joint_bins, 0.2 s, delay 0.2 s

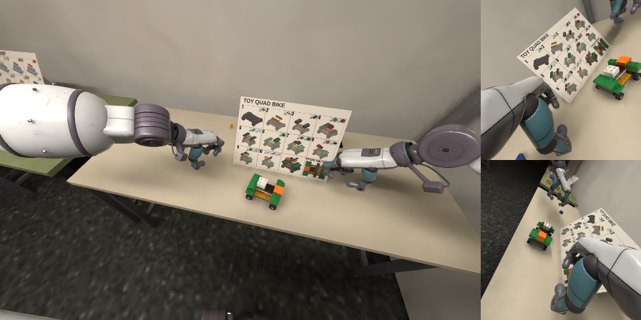R joints 140 81 -127 126 98 -41 -26, 543 -295 138, 0 0 -100, 47 88 0, 23, tips 24 28 133, 25 88 136, 9 55 92. L joints 128 65 -116 132 53 -44 47, 589 169 135, 2 -1 -100, -82 58 -2, 26, tips 24 -26 134, 25 -90 135, 9 -54 93. Torso joints 418. Base. Head 6 51. Camera 218 8 605, 63 7 -77, 11 -99 0

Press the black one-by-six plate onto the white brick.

128 128 128 128 128 128 128 50 128 128 128 128 128 128 128 128 128 128 128 128 128 128 128 128 55 128 128 128 128 128 128 128 128 128 128 130 109 137 128 128
